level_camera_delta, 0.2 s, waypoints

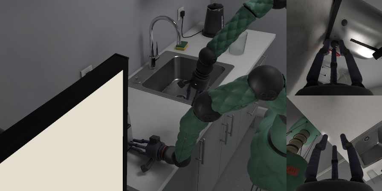R 188 851 1274, -21 97 14, -81 -25 54, 40. L -90 979 1132, -83 14 54, -49 -67 -57, 28. Camera 1018, -3 54 84, 100 5 0

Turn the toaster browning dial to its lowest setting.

R501500500500499500500 L499499500502499498508
